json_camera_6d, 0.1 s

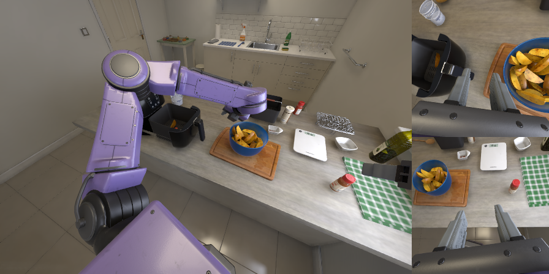R 398 80 304, 18 9 98, 96 21 -20, 50. L 102 -102 623, -19 4 98, 86 49 15, 36. Base. Head 38 46. Camera 644, 0 -69 -72
{"right": {"position": [0.398, 0.080, 0.304], "rotation": [0.218, -0.975, 0.045, 0.959, 0.206, -0.196], "gripper": 0.050}, "left": {"position": [0.102, -0.102, 0.623], "rotation": [0.471, -0.872, 0.132, 0.861, 0.487, 0.148], "gripper": 0.036}, "base": [0.000, 0.000, 0.000], "head": [0.669, 0.803]}

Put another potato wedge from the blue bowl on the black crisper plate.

{"right": {"position": [0.399, 0.080, 0.304], "rotation": [0.219, -0.975, 0.045, 0.959, 0.206, -0.196], "gripper": 0.050}, "left": {"position": [0.106, -0.101, 0.626], "rotation": [0.485, -0.863, 0.139, 0.857, 0.501, 0.122], "gripper": 0.035}, "base": [0.000, 0.000, 0.000], "head": [0.668, 0.803]}
